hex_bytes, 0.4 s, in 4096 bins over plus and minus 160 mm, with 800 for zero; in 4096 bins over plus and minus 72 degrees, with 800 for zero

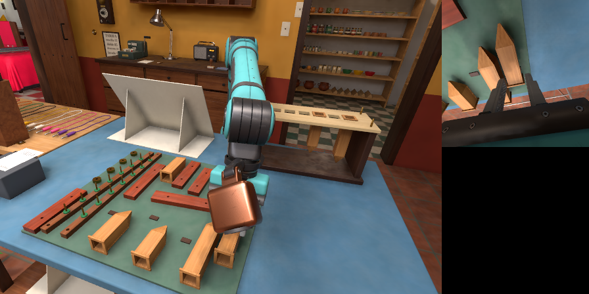R 42 382 369, -7 97 -22, 95 0 -31, 35. Base. Camera 1248, 2 47 88, 100 -4 0

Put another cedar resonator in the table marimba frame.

8E67E48DE7FC82C7F7AE3800800800
